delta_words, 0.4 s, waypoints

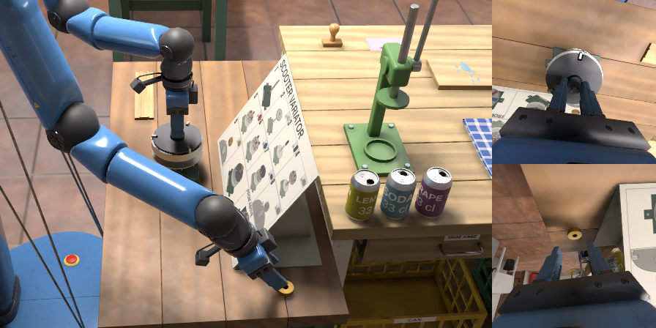R 119 1095 916, 54 83 15, -27 0 96, 48. L -100 1047 1298, 0 100 0, -10 0 99, 27. Base. Camera 1169, 4 66 75, 100 -6 0

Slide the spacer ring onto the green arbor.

R right 1 L left 1 down 5 tipaway 0 open 25 B500501500
